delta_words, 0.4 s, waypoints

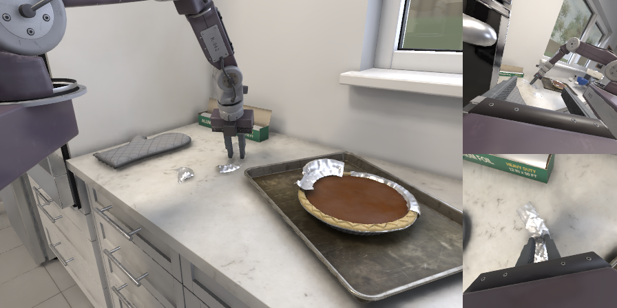R 5 358 881, 7 94 34, 98 0 -22, 25. L -564 91 778, 98 7 16, 17 -12 -98, 110. Camera 375, -1 38 93, 100 3 0

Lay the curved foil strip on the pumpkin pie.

R down 1 tipaway 0 close 5 L right 0
